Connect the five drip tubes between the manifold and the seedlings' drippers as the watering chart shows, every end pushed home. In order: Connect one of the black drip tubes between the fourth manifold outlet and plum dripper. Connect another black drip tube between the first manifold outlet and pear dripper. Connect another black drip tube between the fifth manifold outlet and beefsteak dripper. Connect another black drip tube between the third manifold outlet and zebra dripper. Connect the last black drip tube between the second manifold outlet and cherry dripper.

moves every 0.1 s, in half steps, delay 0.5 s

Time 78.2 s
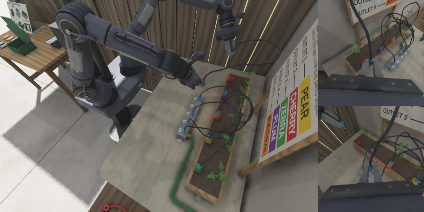C555 R533631369565573522528503404013e428552368 L582629411516573434404496472012e498567463

R496580511499500497500 L496538500499500497500
R497562510 L497532501
R497540510 L496520500
R497524505 L497512501
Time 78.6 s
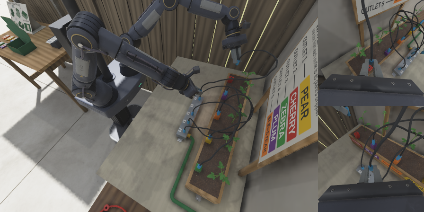C555 R533653372566572520528501404013e437560356 L587640408519572433404498472012e503573462

R496512502
hold
hold
hold
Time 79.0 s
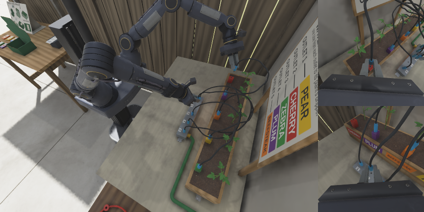C555 R533669374567571520528500404013e443572341 L587648408520571432404500472012e505575463

hold
hold
R497498498
hold
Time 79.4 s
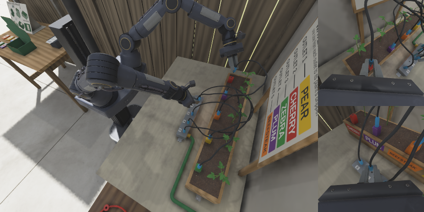C555 R533672375567571520528500404013e443574339 L587649408520571432404500472012e505576463

hold
hold
hold
hold
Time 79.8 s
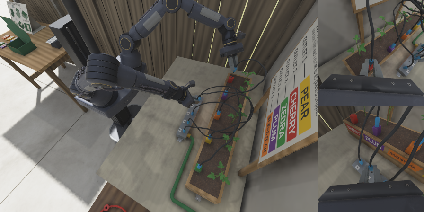C555 R533672375567571520528500404013e443574339 L587649408520571433404500472012e505576463

hold
hold
R498506499e504518481 L496506500
R498516499e507530472 L496516500
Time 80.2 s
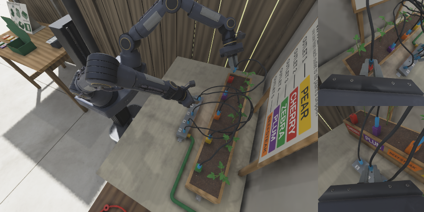C555 R533672375567571520528500404013e443574339 L587649408520571433404500472012e505576463

R498528499501500498500e511536472 L497528498498500499500
R499532502e513538477 L497532498
R499526502e511534481 L497526498
R498520499e507526483 L497518498
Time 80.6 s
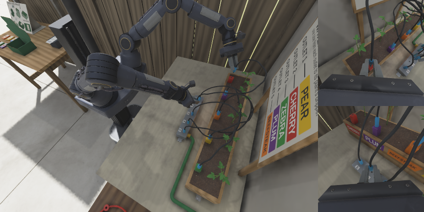C555 R533672375567571520528500404013e443575338 L587650408520571433404500472012e505576463

R497518501 L497516501
R498518499 L497518501
R497516501 L497518501
R498520499 L497520501
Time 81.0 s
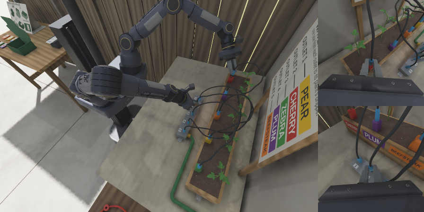C555 R533678375568571520528500404013e445582332 L587656408520571432404500472012e507578463

R498522499 L497524501
R498524499499500502500 L497524501
R498520499
R498508499 L497510501503500502500
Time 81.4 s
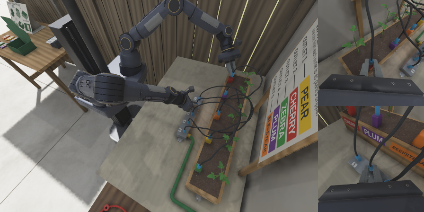C555 R533682375568570520529500404013e446587330 L587659407520570432404500472012e508580463

R498504499 L497504501
R498500499 L497500501
hold
hold
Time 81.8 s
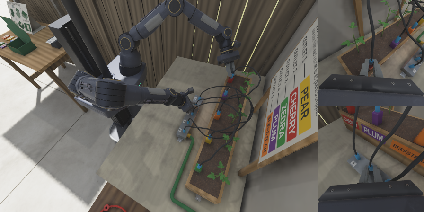C555 R533683375569570520529500404013e447590328 L587660407521569431404500472013e509581464

R498500499500500500512 L497500501502500501512
hold
hold
hold
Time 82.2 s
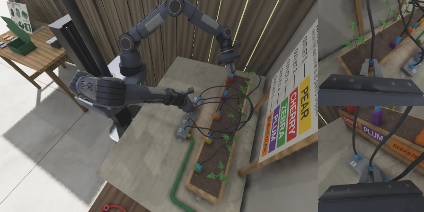C555 R533683375568571521529500404013e447588329 L587660407520570432404500472012e508580463

hold
hold
R496496500 L497496501
R491492500 L495492504
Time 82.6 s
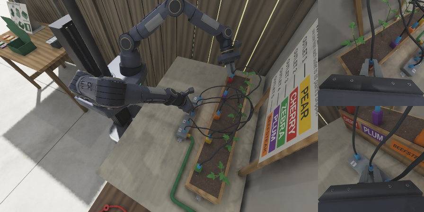C555 R533684375568571521529500404025e447588329 L587661408520571432404499472024e508580463

R486486497 L493484512
R476474493 L489474524
R464464491500500500540 L487464534501500498540
R450456490500500500540 L480456544500500500540
R440452491500500500540 L470450552500500500540
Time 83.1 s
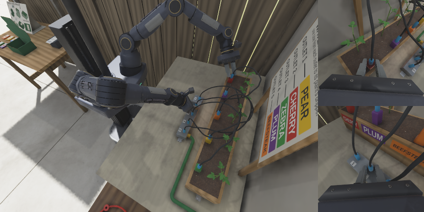C555 R533683375568571521529500404025e446588329 L587661408520571432404499472024e508580463

R430450497500500500536 L461450561500500500540e461456528
R422452504e437456489 L454450561500500500529
R424460508e441462490 L452456556
R433466505e449466496 L454464548
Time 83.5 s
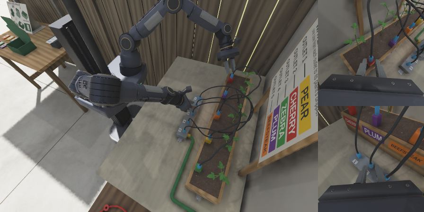C555 R527678373568571520529500404025e440581328 L585655413520571432404500472024e505575467

R450476506e463474500 L467476534
R468484505e476484502 L477484524
R485492503e490492501 L489492512
Re497498501
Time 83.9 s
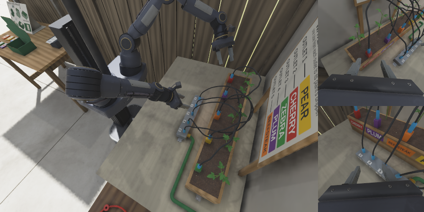C555 R512668373568571520528500404066e427571325 L577645425520571432404500471064e495565474

hold
R498500499
hold
hold
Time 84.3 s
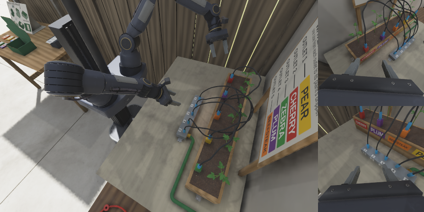C555 R504663374568571520528500404066e421567326 L571640432520571432404500471066e491561477

hold
hold
hold
hold
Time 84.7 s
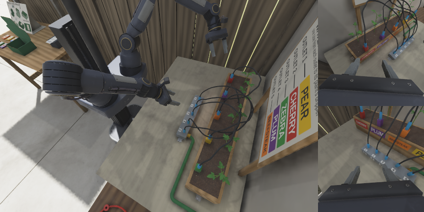C555 R503663374568571520529500404066e421567325 L571640432520571432404500471066e491561477

hold
hold
hold
hold
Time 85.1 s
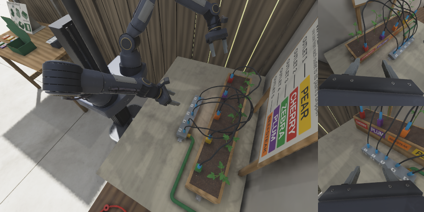C555 R503663374568571520529500404066e421567325 L571640432520571432404500471066e491561477

hold
hold
hold
hold
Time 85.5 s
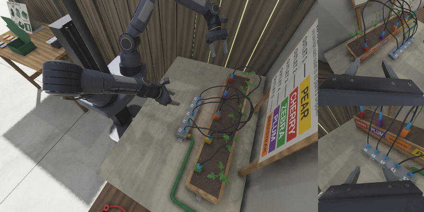C555 R503663374568571520529500404066e421567325 L571640432520571432404500471066e491561477

done
